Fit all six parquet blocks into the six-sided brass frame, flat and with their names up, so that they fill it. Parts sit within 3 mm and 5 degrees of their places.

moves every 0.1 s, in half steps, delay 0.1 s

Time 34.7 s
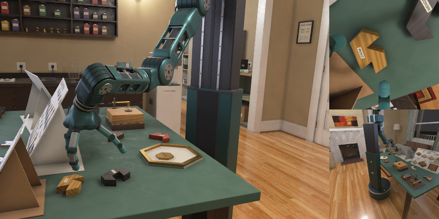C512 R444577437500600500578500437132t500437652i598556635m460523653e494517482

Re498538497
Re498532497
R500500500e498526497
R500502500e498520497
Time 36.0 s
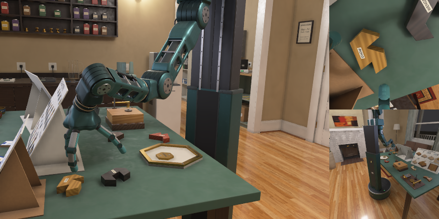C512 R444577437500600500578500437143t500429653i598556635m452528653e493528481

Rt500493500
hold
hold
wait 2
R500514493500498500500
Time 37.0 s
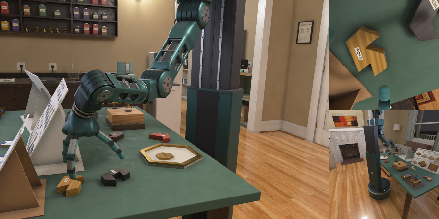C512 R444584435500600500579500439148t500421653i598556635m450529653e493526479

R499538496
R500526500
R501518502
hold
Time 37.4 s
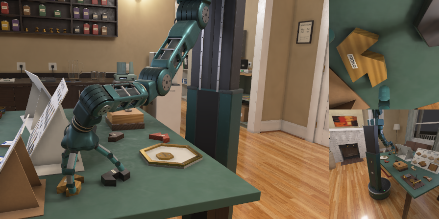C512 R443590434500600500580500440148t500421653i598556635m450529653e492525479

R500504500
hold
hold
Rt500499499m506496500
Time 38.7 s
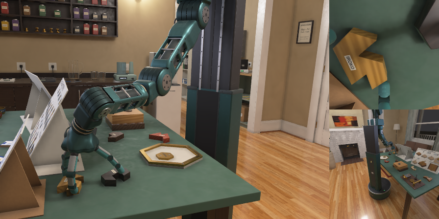C512 R443592434500600500580500440140t500425652i598556635m459524653e492525479

Rt500503501
Rt500503500
Rt500504500
Rt500504500
Rt500504500
Rt500505500m502499499
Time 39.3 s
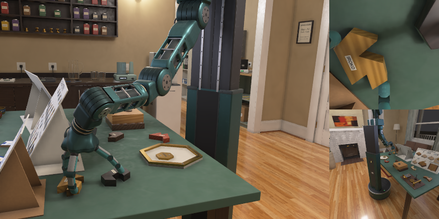C512 R443592434500600500580500440137t500430652i598556635m459524653e492525479

Rt500505500
Rt500505500m504498499
Rt500506500m505497499
Rt500506500m507496499
Rm508495499
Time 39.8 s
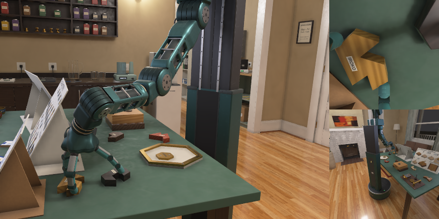C512 R443592434500600500580500440136t500433652i598556635m458524652e492525479

R500498500
R500490500e500494500
R500476500e500480500
R500460500e501466502
R500448500e501460502
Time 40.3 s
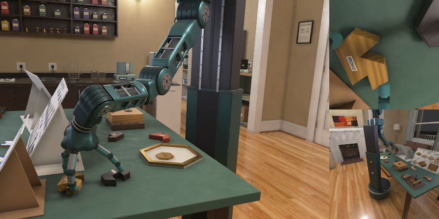C512 R443589434500600500580500440135t500432652i598556635m459524652e492523479

R501448502e501460502
R500454500e501458502
R500460500e500456500
R500458500e500456500
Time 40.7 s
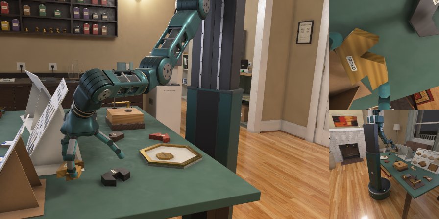C512 R444579434500600500580500440135t500432652i598556635m459524652e492515479

R500456500e500456500
R500458500e500456500
R500460500e500456500
R500470500e499456498
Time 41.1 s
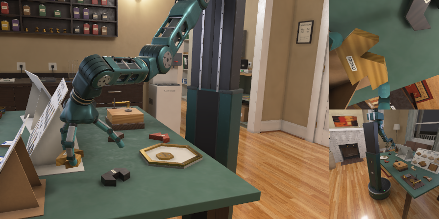C512 R443571434500600500580500440135t500432652i598556635m459524652e492506479

Re500474500
hold
hold
hold
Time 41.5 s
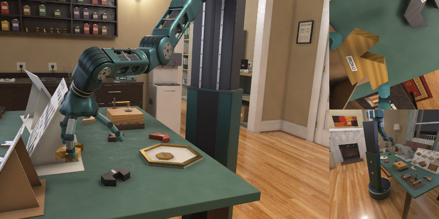C512 R444567434500600500580500440135t500432652i598556635m459524652e492500479

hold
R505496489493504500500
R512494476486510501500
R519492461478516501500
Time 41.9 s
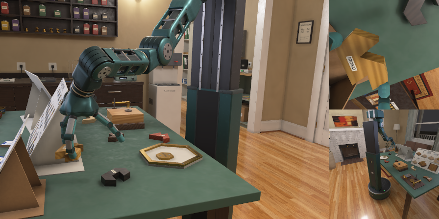C512 R444567432500600497579498438135t500432652i598556635m459524652e492501479

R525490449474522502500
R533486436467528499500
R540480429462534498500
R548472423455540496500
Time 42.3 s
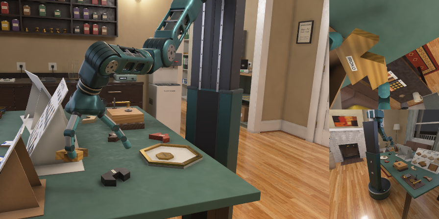C512 R451564419497596474564482426135t500432652i598556635m459524652e496502478

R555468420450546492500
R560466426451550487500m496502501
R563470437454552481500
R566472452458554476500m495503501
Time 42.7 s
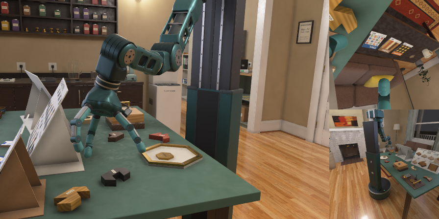C512 R461558404490585448539455419128t500438652i598556635m463521652e500505479

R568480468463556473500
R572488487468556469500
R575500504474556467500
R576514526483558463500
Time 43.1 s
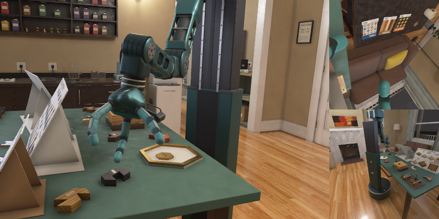C512 R475554398481573434496432427131t500438652i598556635m460523653e507510483

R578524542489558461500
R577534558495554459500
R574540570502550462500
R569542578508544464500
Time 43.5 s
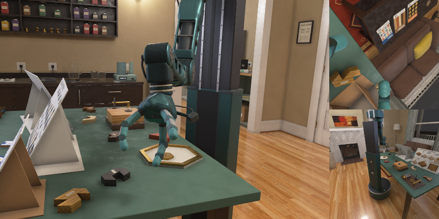C512 R491559408475574438451435442131t500438652i598556635m460523653e514518494

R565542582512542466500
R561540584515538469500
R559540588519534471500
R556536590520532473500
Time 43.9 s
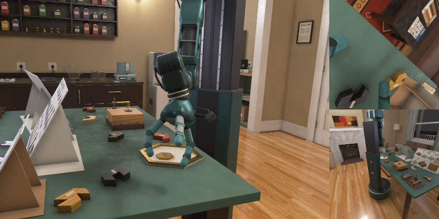C512 R504568425477585452423454455131t500438652i598556635m460523653e519523506

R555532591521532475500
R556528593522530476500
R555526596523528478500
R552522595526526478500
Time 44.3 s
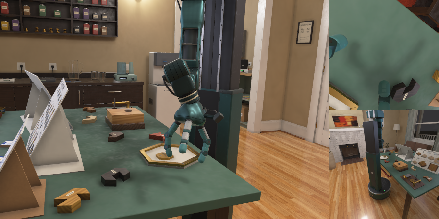C512 R516574445484594470408475469131t500438652i598556635m460523653e522526518

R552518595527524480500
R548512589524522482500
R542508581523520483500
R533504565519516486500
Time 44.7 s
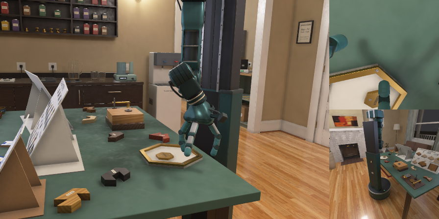C512 R527578464493599489402492482131t500438652i598556635m460523653e525527530

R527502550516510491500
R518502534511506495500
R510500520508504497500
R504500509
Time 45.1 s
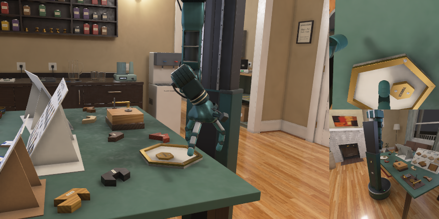C512 R532578475499600500401499489131t500438652i598556635m460523653e526527537

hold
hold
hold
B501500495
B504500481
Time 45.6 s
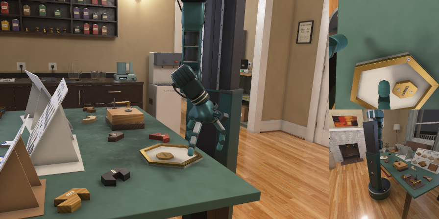C512 R532578475499600501401499489131t500438652i598556635m460523653e526527537

R497500500 B508500462
B511499447
R496500498499502498500 B512499443
B510500450
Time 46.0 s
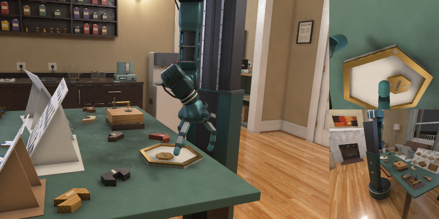C512 R522578474499600501400499500131t500438652i598556635m460523653e524527536

B507500466
hold
hold
hold
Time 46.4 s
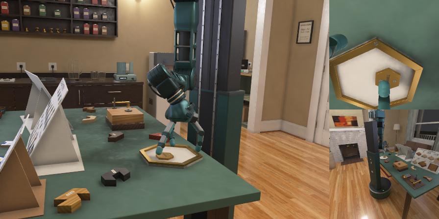C512 R514578473500600500400500510131t500438652i598556635m460523653e521527536

hold
hold
hold
R500500500
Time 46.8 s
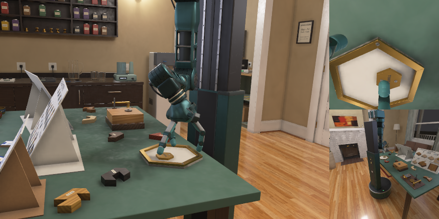C512 R514578473500600500400500509131t500438652i598556635m460523653e521527536

hold
hold
hold
R490500490497496502500t500495501i493496507m493504500
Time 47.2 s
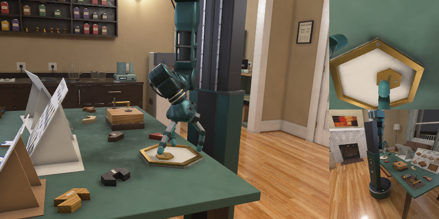C512 R514578473500600500400500509131t500438652i598556635m460523653e521527536

R482502479494492505500t500498501i469482518
R474502467490490510500t500504500i466480516
R468500459488486514500t500505500
R457498447485480516500i486492502
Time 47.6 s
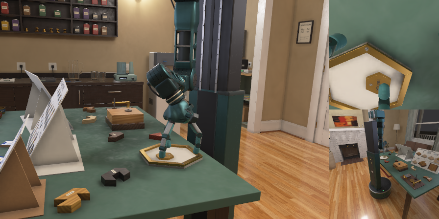C512 R509578467494600493400494502110t500439653i565538652m454527653e519527532

R448496436481476519500t500501500i488493501
R440494428479472523500t500503500i489494500
R435488421479470525500t500506500i490494500
R434482420480466527500t500498500i498499500m503498500
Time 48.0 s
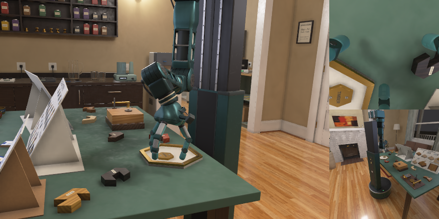C512 R499577455484597480403481487099t500442653i554531652m453527653e517527526

R434478420480464527500t500506500i489493501m513493499
R434476420481460529500t500501500i496498500m499500500
R434472420485458531500t500503500
R437466420488456531500
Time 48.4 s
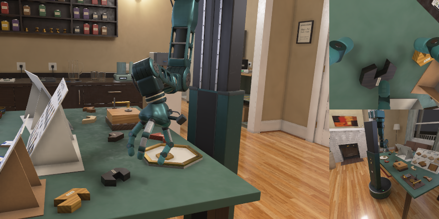C512 R485573437474588461415460467088t500445653i546527653m458524653e512526515

R438462422489452533500
R437458424492448533500
R438456426496442535500
R439452430503438535500
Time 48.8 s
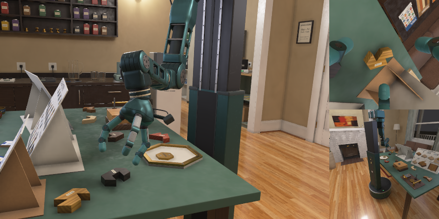C512 R472565421471579446442440444092t500446653i547527652m453527653e506522503

R444452437509434536500
R448454446515434534500
R452458458518434531500
R457460472523434528500
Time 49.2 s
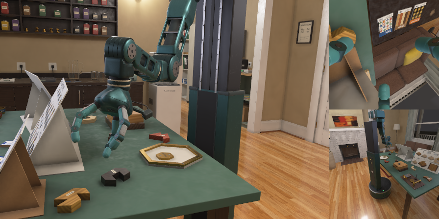C512 R461555408480577439489437423092t500446653i547527652m453527653e499515490

R462462486531434525500
R464462499537436523500
R464464509540438520500
R465462520543440515500
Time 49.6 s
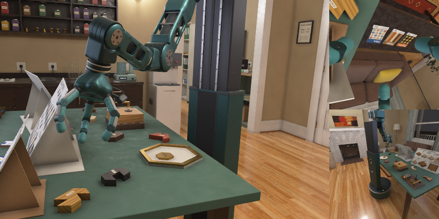C512 R452547407493588454541460418092t500446653i547527652m453527653e492503477

R467460529548442512500
R470458537548448507500
R474460536544456505500
R478464534537466503500
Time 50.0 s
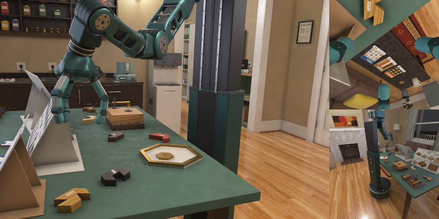C512 R446539414500598483571488431092t500446653i547527652m453527653e488494470

R484470529531474502500
R490480520521482502500
R494488512513490501500
hold
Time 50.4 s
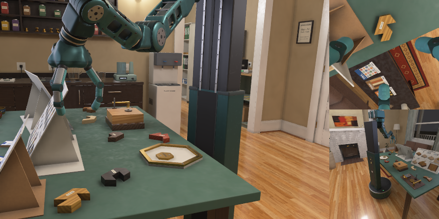C512 R443535419500600498580499441092t500446653i547527652m453527653e487490467

R500496503503498500500
hold
R500500500500500500500
R500502500
R500506500e500506500
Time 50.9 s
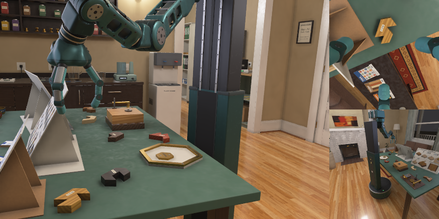C512 R443534419500600500581500441092t500446653i547527652m453527653e487490467

R500518500e500518500
R500530500e500530500
R500542500e500540500
R500550500e501546502
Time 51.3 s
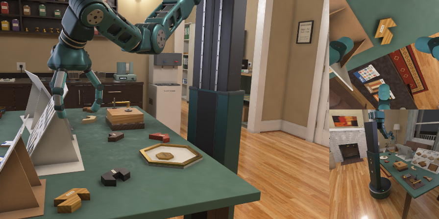C512 R443537420500600500581500441092t500446653i547527652m453527653e487493467

R500554500e501548502
R500552500e500546500
R500544500e500544500
R500540500e500544500
